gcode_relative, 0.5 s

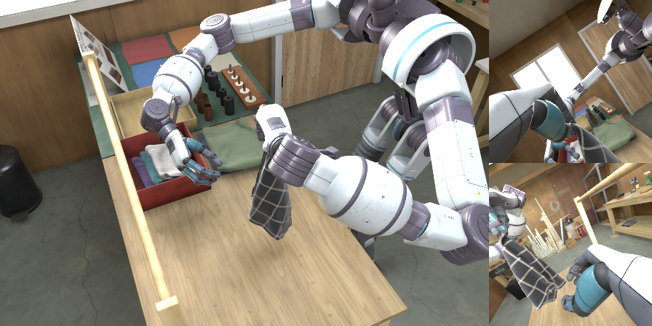R 670 106 293, -76 39 -52, 46 89 0, 33, tips 21 32 153, 30 85 154, 6 85 154. L 552 232 488, -3 -56 -83, 4 83 -56, 0, tips 20 -48 154, 25 -63 155, 6 -58 153. Base. Camera 868 1005 1221, -22 -67 -71, -94 35 -4

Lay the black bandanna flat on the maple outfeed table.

T1 G91 G1 X-29.5 Y58.2 Z-3.2 A1.3 B2.1 C13.6 S34.7
T2 G91 G1 X-0.2 Y-0.3 Z-0.1
